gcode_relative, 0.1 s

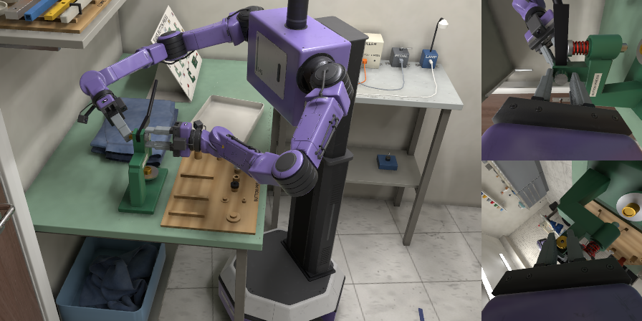R 579 -33 210, -25 86 -44, -29 -50 -82, 23. L 520 4 209, 87 -49 0, 9 17 -98, 34. Base. Camera 816 1255 1027, -35 -74 -58, -91 41 3

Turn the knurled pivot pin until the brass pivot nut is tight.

T1 G91 G1 X0.0 Y0.0 Z0.0 A0.0 B0.0 C0.0 S0.4
T2 G91 G1 X-0.1 Y0.2 Z-0.8 A-10.3 B5.6 C-0.3 S34.3
